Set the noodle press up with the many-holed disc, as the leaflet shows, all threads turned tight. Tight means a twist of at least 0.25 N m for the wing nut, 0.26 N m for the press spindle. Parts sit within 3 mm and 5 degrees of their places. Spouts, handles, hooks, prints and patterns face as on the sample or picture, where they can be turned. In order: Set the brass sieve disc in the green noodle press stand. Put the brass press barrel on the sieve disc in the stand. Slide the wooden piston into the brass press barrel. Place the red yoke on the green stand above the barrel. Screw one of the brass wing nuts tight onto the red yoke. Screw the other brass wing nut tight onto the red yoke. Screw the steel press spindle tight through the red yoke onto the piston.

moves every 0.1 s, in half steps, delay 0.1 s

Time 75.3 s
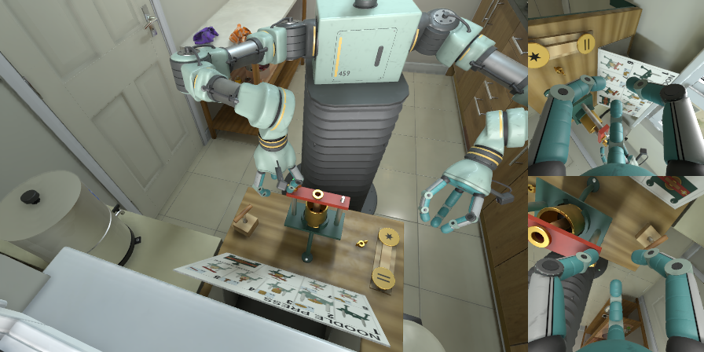C550 R497629353500600500407500537048t500466647i527515646m473516647e449576405 L588635326447564445536458417032t500524647i521488647m479489646e679610393

R526498541500506500500
R538500527500504500500
R543498510500504500500t500499500
R543498491500504500500t500497501
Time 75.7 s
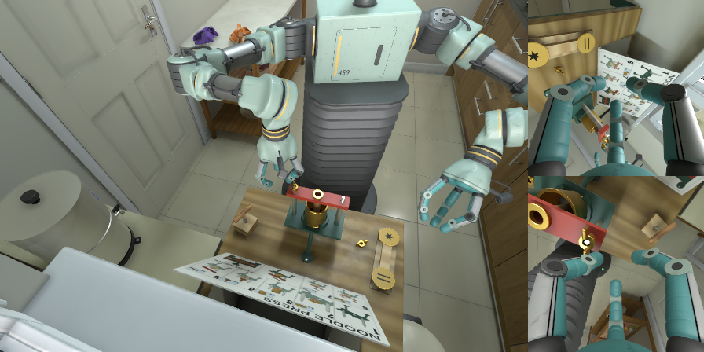C550 R500629360500600500409500540043t500473646i527515646m473516647e448577406 L588635326447564445536458417032t500524647i521488647m479489646e679610393

R535498477500506500500t500496501
R520500466500506500500t500495501
R503500461500506500500t500494501
R486498464500506500500t500495501
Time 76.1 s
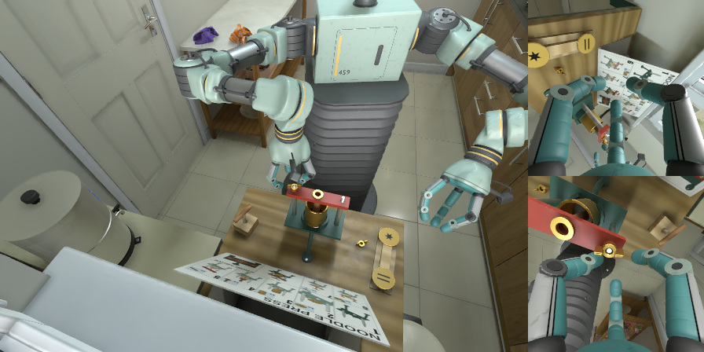C550 R507629357501600500410500543044t500472646i527515646m473516647e453577401 L588635326447564445536458417032t500524647i521488647m479489646e679610393

R472498472500506500500t500495501
R463498487500506500500t500497501
R458498503498506501500
R464498521498506501500
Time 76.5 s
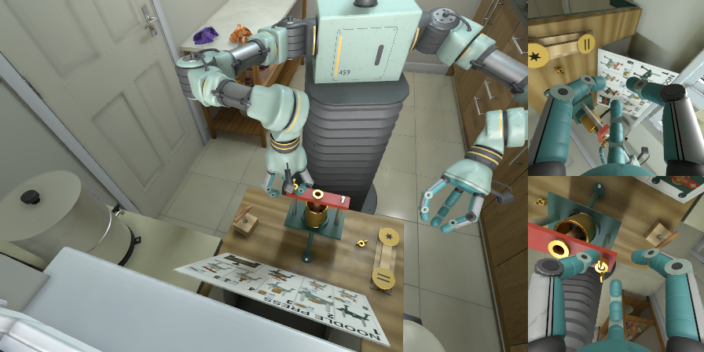C550 R503629351501600501411500547048t500466647i527515646m473516647e453577400 L588635326447564445536458417032t500524647i521488647m479489646e679610393

R471498533500506500500t500502500
R485498543500506500500t500504500
R501498546500506500500t500506499
R521498545t500506499
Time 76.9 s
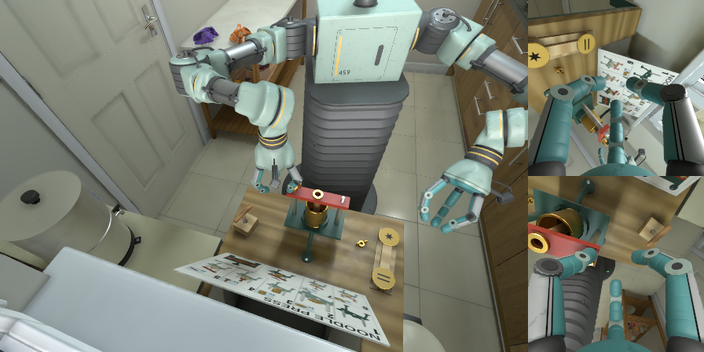C550 R498629355500600500414500550049t500464648i527515646m473516647e448577405 L588635326447564445536458417032t500524647i521488647m479489646e679610393

R536498535500504500500
R545498518503504501500
R547500501503504501500t500499500
R538500483500504500500
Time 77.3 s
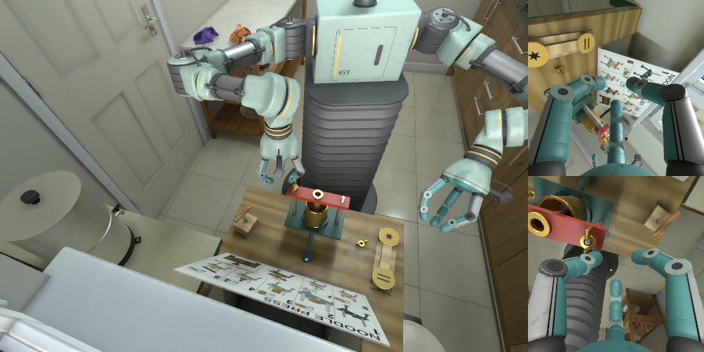C550 R502629361500600500415500553044t500472646i527515646m473516647e448578405 L588635326447564445536458417032t500524647i521488647m479489646e679610393

R527500471500506500500t500496500
R511498464500506500500
R495498464500506500500t500495501
R478496469500506500500
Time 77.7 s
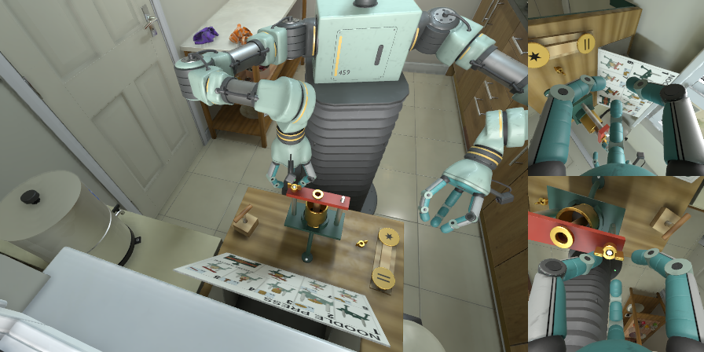C550 R508629356500600501417500556045t500471646i527515646m473516647e453578400 L588635326447564445536458417032t500524647i521488647m479489646e679610393

R466496478498506501500
R460498495498506501500t500498501
R459498512498506501500
R466498529500506500500t500501500
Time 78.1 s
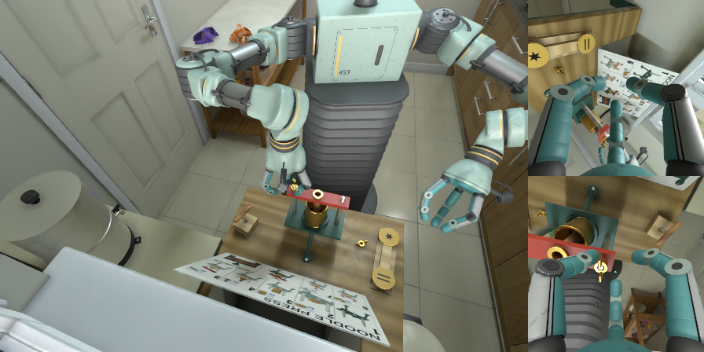C550 R503629352500600501419500559048t500466647i527515646m473516647e453577401 L588635326447564445536458417032t500524647i521488647m479489646e679610393

R478498538500506500500
R495500544500506500500t500504499
R510500545500506500500t500506498
R530500540502504499500
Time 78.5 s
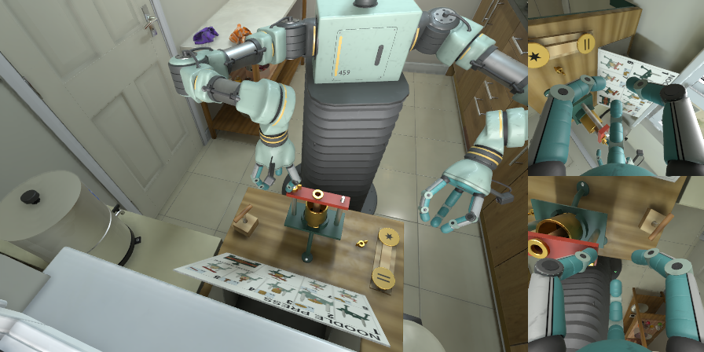C550 R498629357500600500422500562049t500465648i527515646m473516647e448578406 L588635326447564445536458417032t500524647i521488647m479489646e679610393

R541498527502504499500
R547498510502504499500t500501500
R544498493500504500500t500499501
R534498476500504500500
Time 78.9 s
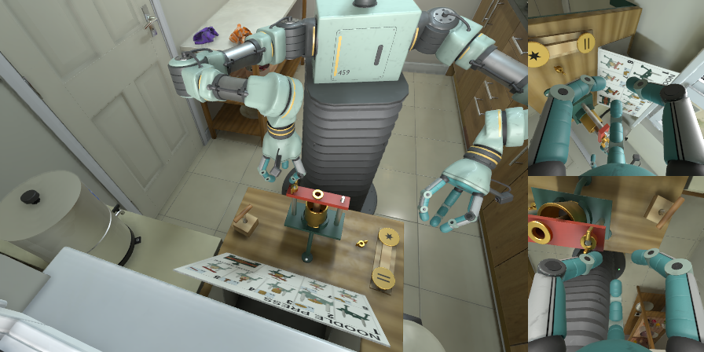C550 R504629362501600500424500565044t500472645i527515646m473516647e448579405 L588635326447564445536458417032t500524647i521488647m479489646e679610393

R521498465500504500500t500496501
R501498462500506500500t500495501
R487498466500506500500
R472498475500506500500t500496501
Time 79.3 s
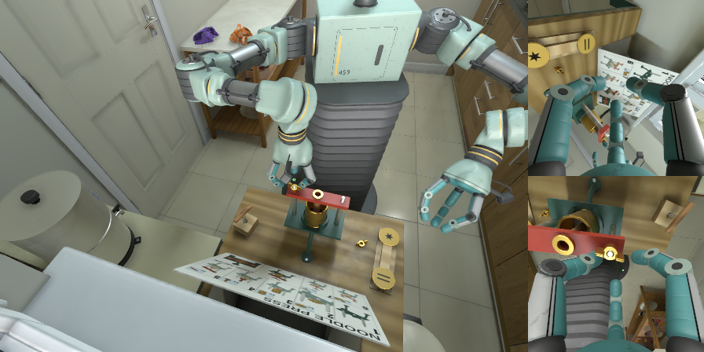C550 R508630356501600501426500567045t500471646i527515646m473516647e453579400 L588635326447564445536458417032t500524647i521488647m479489646e679610393

R463498487498506501500t500496501
R459498505498506501500t500497501
R461498520500506500500t500499501
R473498534500506500500t500502500
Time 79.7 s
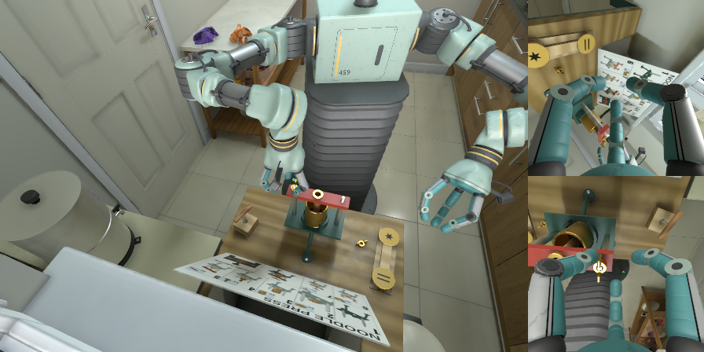C550 R503630353500600500428500570048t500465647i527515646m473516647e452578402 L588635326447564445536458417032t500524647i521488647m479489646e679610393

R485500543500506500500
R505500545500506500500t500505499
R520500544502506499500t500506499
R538498534503504501500t500506499
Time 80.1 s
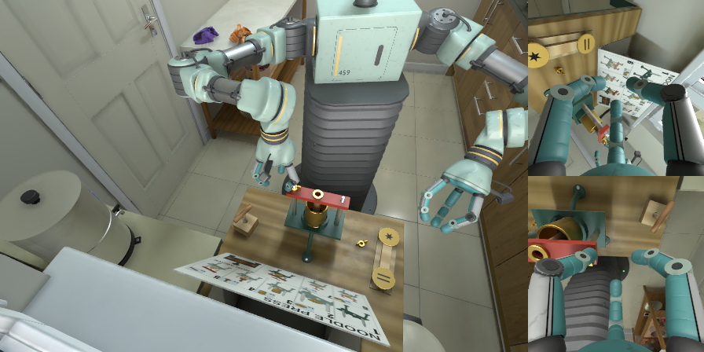C550 R499630358501600499431501573049t500465648i527515646m473516647e447579406 L588635326447564445536458417032t500524647i521488647m479489646e679610393

R545496518501504502500t500503499e523508475
R547498498500504500500e530508469
R541500483500504500500t500498500e532508468
R526500469500504500500
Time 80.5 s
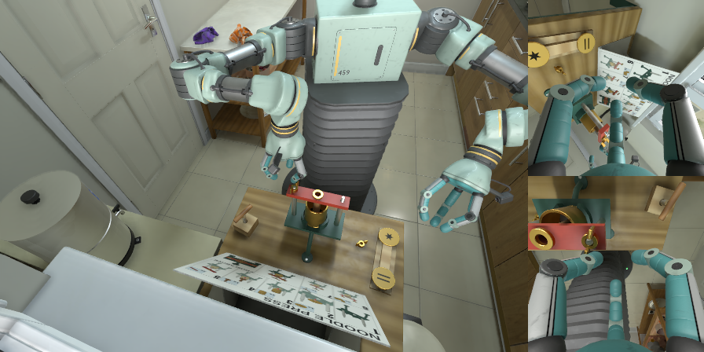C550 R506630362500600500434500575044t500473646i527515646m473516647e449580404 L588635326447564445536458417032t500524647i521488647m479489646e679610393

R513498463500504500500t500496501
R494498462500506500500t500495501
R484498468500506500500t500495501
R493500476
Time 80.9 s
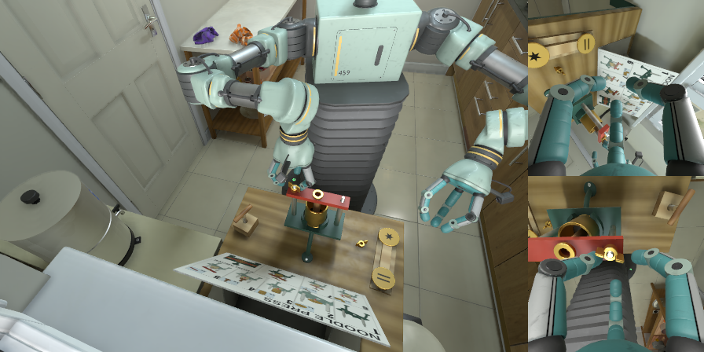C550 R509630356500600501436500577045t500471646i527515646m473516647e454580399 L588635326447564445536458417032t500524647i521488647m479489646e679610393

R509502483t500496501
R514504492t500498501
Rt500501500
R504498502
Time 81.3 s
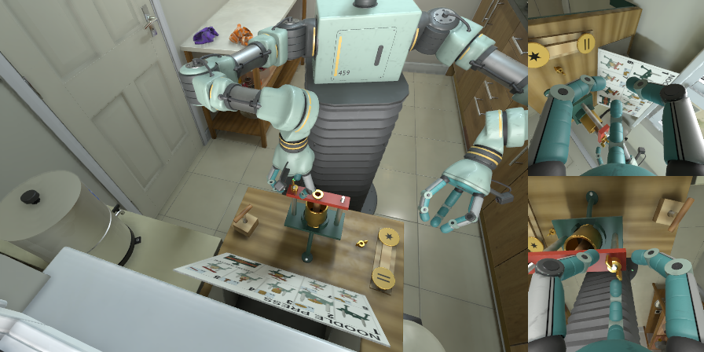C550 R509631352500600501437500578048t500467647i527515646m473516647e456580398 L588635326447564445536458417032t500524647i521488647m479489646e679610393

Rt500506499i497499500m504498500
Rt500513500i490495500m510494500
Rt500512500m510494500
Rt500512500i490494500m511494500
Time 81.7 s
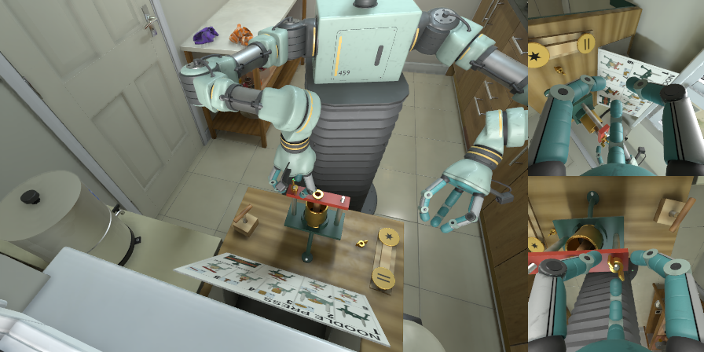C550 R509631352500600500437500578039t500473647i524514646m476514647e456580397 L588635326447564445536458417032t500524647i521488647m479489646e679610393

Rt500506500i496497500m505497500
Rt500504500i496498500m504498500
Rt500503499i498499499m503498499
Rt500507497i493496497m508495496
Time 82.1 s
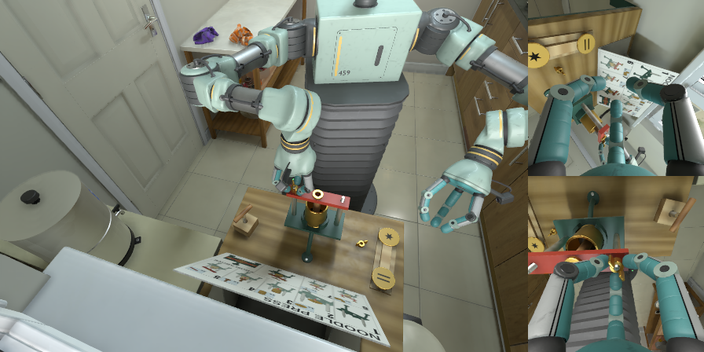C550 R509631352500600500437500578018t500483647i516509647m486508647e456580397 L588635326447564445536458417032t500524647i521488647m479489646e679610393

Rt500510495i489493494m512493493
Rt500508496i491495496m509495495
Rt500508496i490495495m510495495
Rt500508496m510494495
Ri490494495
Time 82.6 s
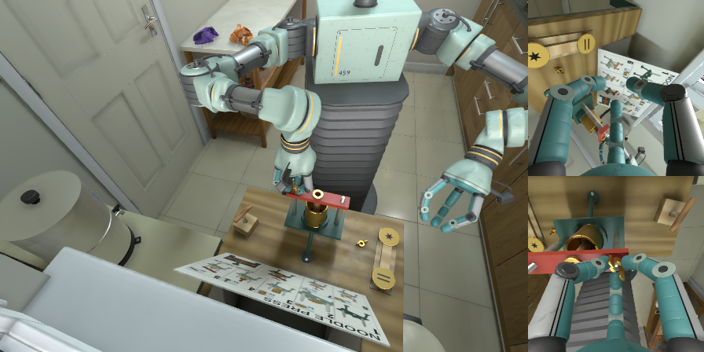C550 R509631352500600501437500578014t500485646i514508646m488507646e456580397 L588635326447564445536458417032t500524647i521488647m479489646e679610393

hold
hold
R499496503500544500500
R497496502498586501500
R497496502498616501500
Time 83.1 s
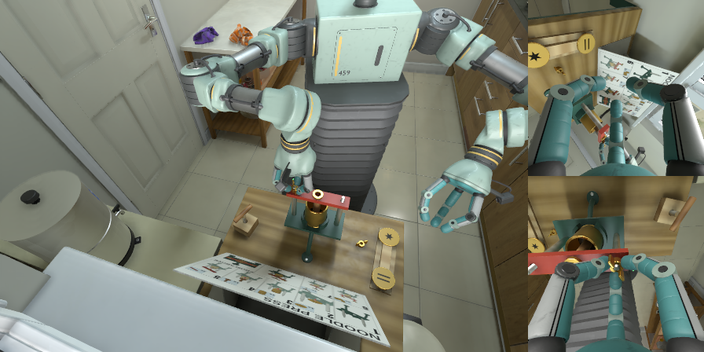C550 R509631352500600500443500582014t500485646i514508646m488507646e456580397 L588635326447564445536458417032t500524647i521488647m479489646e679610393

R497496502500620500500
R497496502500622500500t500510495i489494494m513494493e508532491
R497496502500622500500t500511495i488493493m514494492
R498496504500622500500t500512494i486492492m516493491
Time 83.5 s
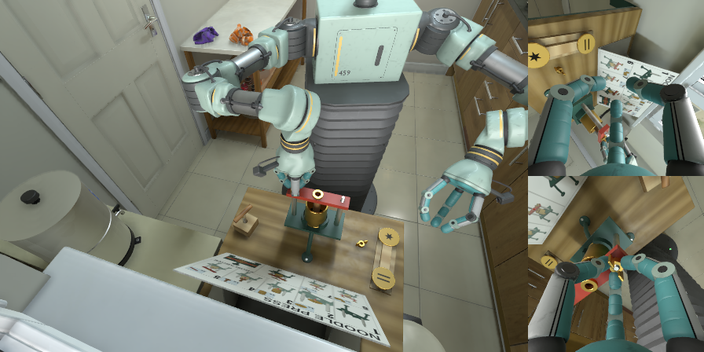C550 R509631352500600500513500599014t500485646i514508646m487506646e456585397 L588635326447564445536458417032t500524647i521488647m479489646e679610393

R498496504500622500500
R498496504500622500500t500511495i487492492e506516494
R498496504500622500500i487492493e504506495
R499496505500622500500
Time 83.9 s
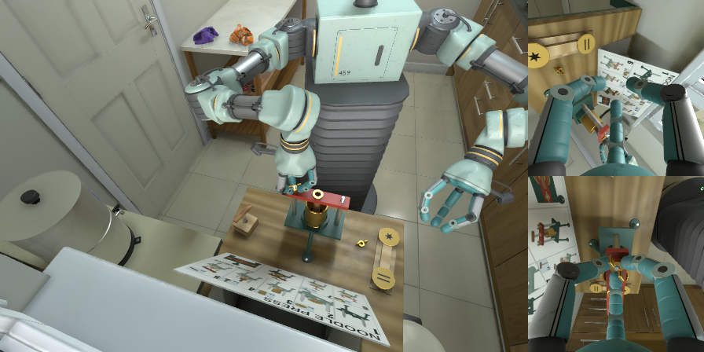C550 R509631352500600500579500561013t500486646i514508646m487507646e457590396 L588635326447564445536458417032t500524647i521488647m479489646e679610393

R500496504500622500500t500510495i488492493m514493492e504500495
R500496504500622500500e504496495
R500496504500622500500t500509496i489493494m512494493
R500496504500622500500t500507497i491495495m510495495e504500495
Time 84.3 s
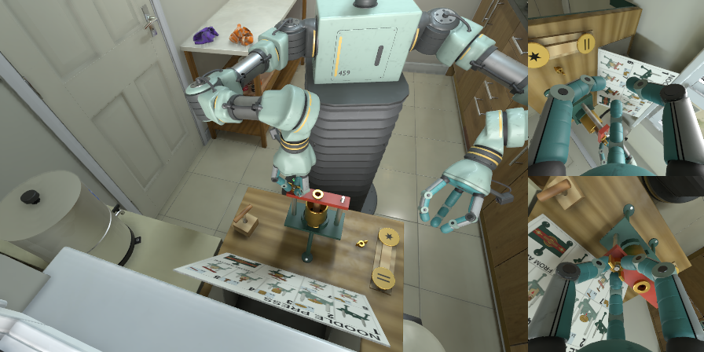C550 R509631352500600500599500488013t500486646i514508646m488507646e457590396 L588635326447564445536458417032t500524647i521488647m479489646e679610393

R500496504502622499500t500505497i492495496m508496495
R499496503500622500500t500507497m509495495
R499496503500614500500i490494495m510494494
R501496502500578500500t500506497i492495496m509495496
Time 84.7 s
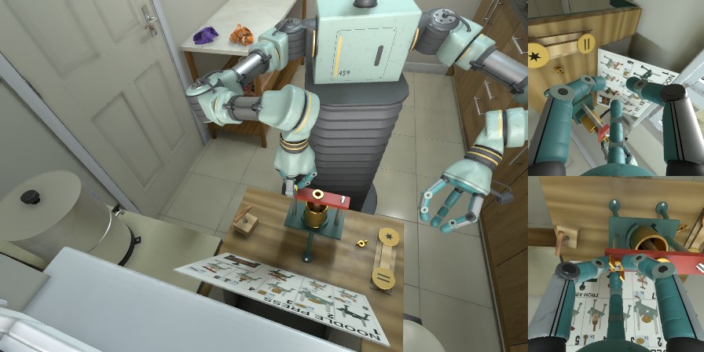C550 R509631352500600500563500422014t500485646i514508646m488507646e457592396 L588635326447564445536458417032t500524647i521488647m479489646e679610393

R501496502500538500500i491495496
Rm508496496
Ri492496496
hold
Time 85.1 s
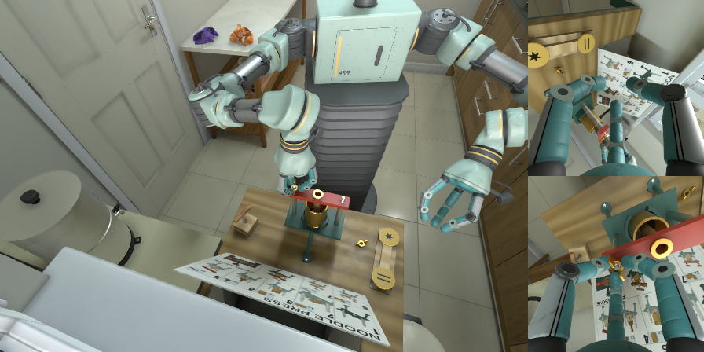C550 R509631352500600500532500405014t500485646i515508646m488507646e458594395 L588635326447564445536458417032t500524647i521488647m479489646e679610393

hold
hold
R502496503
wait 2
R502494503500496500500t500503499i496498498m504498498
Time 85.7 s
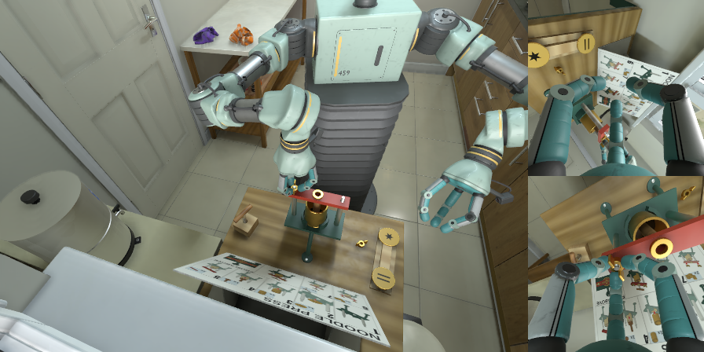C550 R509631352500600500532500405014t500485646i514508646m488507646e458594395 L588635326447564445536458417032t500524647i521488647m479489646e679610393

R502492503500492500500t500499500i500499500m501500500
R502492503500490500500t500498500i501501500m499501500
R501492502500490500500t500497500i503501500m498502500
R501494502500490500500t500496500i504502500m497502500
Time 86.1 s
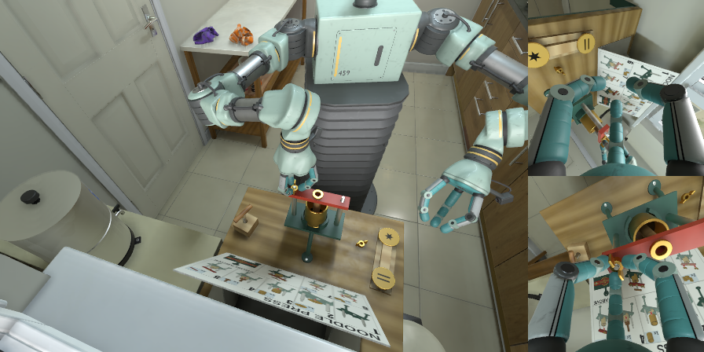C550 R509630352500600500537500407018t500483647i515509646m486507647e458593395 L588635326447564445536458417032t500524647i521488647m479489646e679610393

R501496502500490500500t500492500i507504500m493505500
R501498502500488500500t500489500i509506500m488508499
R499498503500482500500m488508499
R499498503500450500500m494504500
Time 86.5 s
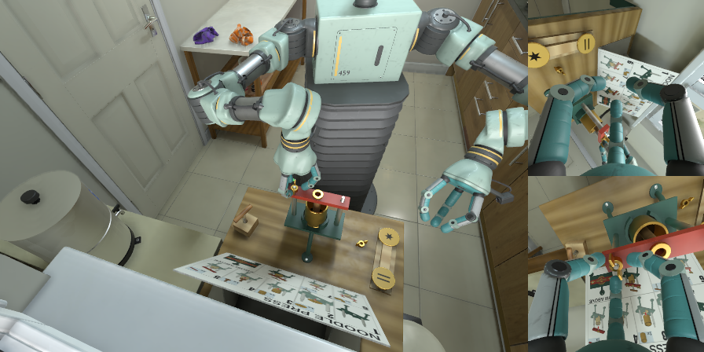C550 R509630352500600500543500410036t500473647i523513646m477513646e458592395 L588635326447564445536458417032t500524647i521488647m479489646e679610393

R499498503500414500500
R499498503500388500500
R499496503500380500500
R499498503500378500500
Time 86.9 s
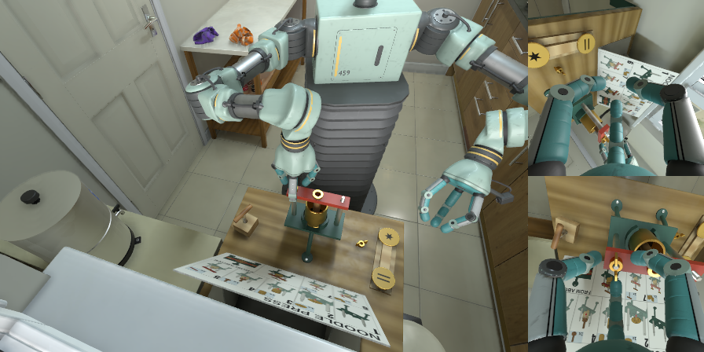C550 R509630352500600500584500445044t500470647i526515646m473515646e457589396 L588635326447564445536458417032t500524647i521488647m479489646e679610393

R501498502499378498500
R501498502499380498500
R499496503500380500500
R499496503500378500500
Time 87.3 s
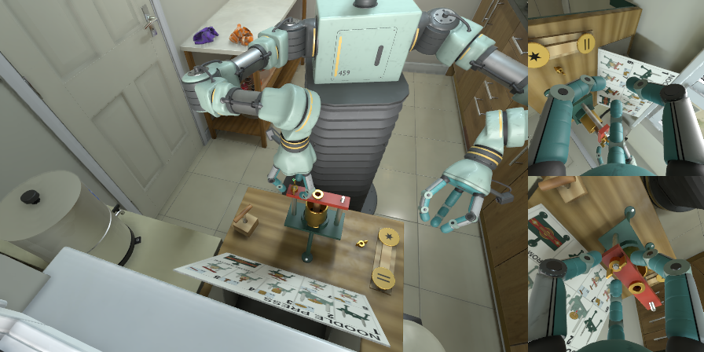C550 R509630352500600500598500519044t500470647i526515646m473515646e456584397 L588635326447564445536458417032t500524647i521488647m479489646e679610393

R499496503500378500500
R499498503500378500500
R499496503500378500500
R501498502500378500500
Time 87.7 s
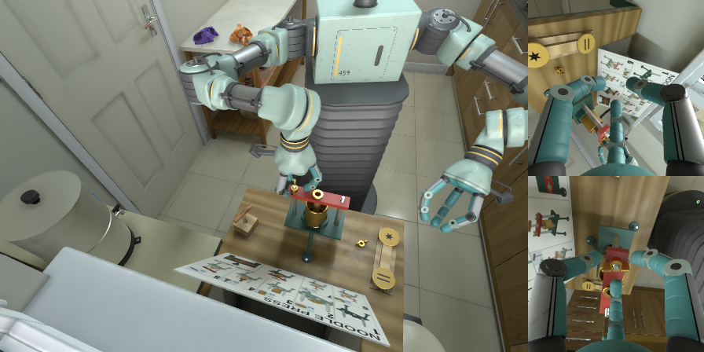C550 R509630352500600500556500583044t500470647i526515646m473515646e456579398 L588635326447564445536458417032t500524647i521488647m479489646e679610393

R501498502500380500500
R501500502500380500500
R499500503500386500500t500504500i497498500m503498500
R499500503499420498500t500512500i490494500m510494500
